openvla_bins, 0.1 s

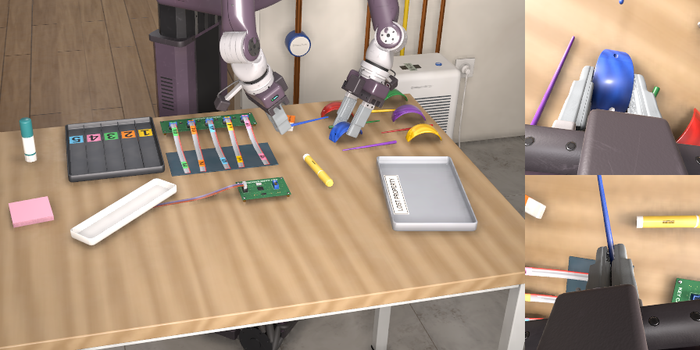R 41 -106 1766, 38 65 66, 51 45 -73, 6. L 191 -108 1881, -42 88 19, -55 -42 72, 39. Camera 879, 1 -86 -50

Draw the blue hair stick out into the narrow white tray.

123 128 124 128 136 139 16 128 128 128 128 128 128 80
